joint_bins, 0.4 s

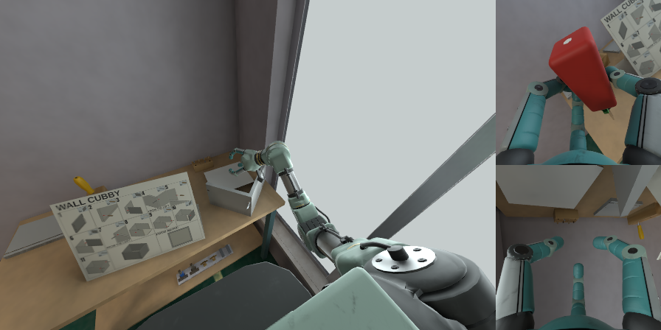R joints 29 20 0 102 73 -94 -42, 633 -228 1021, 70 43 -57, -9 84 53, 50, tips 0 -33 147, 28 17 146, -28 17 146. L joints 0 46 51 67 137 -96 44, 428 630 1058, 90 -41 -13, -41 -91 0, 24, tips 0 49 146, 9 -3 139, -1 -2 144. Torso joints 462. Base. Head -26 41. Camera 101 -34 1506, 68 -33 -66, -44 -90 0

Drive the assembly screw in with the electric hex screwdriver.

151 128 133 86 83 141 134 89 128 128 128 128 128 128 128 128 128 128 128 128 128 128 128 128 54 128 128 128 128 128 128 128 128 128 128 128 128 128 128 128
